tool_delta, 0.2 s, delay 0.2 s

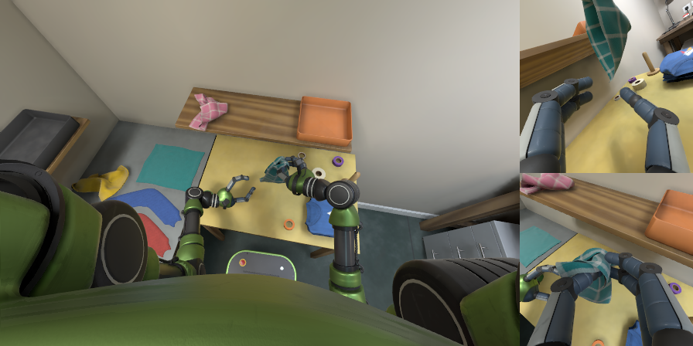R 95 605 352, -27 47 84, 91 -15 38, 0, tips 0 -4 142, 12 6 145, -12 5 144. L -48 782 348, 85 -18 49, 49 62 -62, 38, tips 0 28 145, 12 -27 146, -12 -27 146. Base. Camera 957, 0 89 46, 100 0 0

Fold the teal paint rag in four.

R500500500t500515492i500487494m500489494 L505513508495506532493t500498500i500501500m500501500 B500500500
